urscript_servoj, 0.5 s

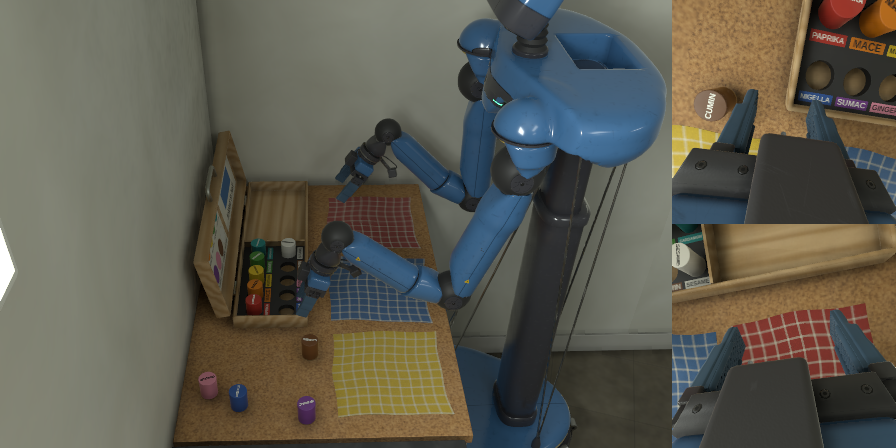R joints 9 -10 143 5 -99 -7, 436 -251 959, 57 0 -82, 0 -100 0, 94. L joints -3 11 115 -1 -104 3, 548 191 915, 38 -1 -93, -1 -100 1, 54. Torso joints 651. Base. Camera 513 1513 2154, -3 -80 -60, -100 3 1
servoj([0.1555, -0.1699, 2.4994, 0.0919, -1.7286, -0.1146]) # right
rq_move(0) # right
servoj([-0.0588, 0.1926, 2.0072, -0.0136, -1.8144, 0.0465]) # left
rq_move(108) # left
set_torso([0.651])
set_base([0.000, 0.000, 0.0000])

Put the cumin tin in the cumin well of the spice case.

servoj([0.1636, 0.1482, 2.0097, 0.0661, -1.7787, -0.1418]) # left
set_base([0.000, 0.000, -0.0001])
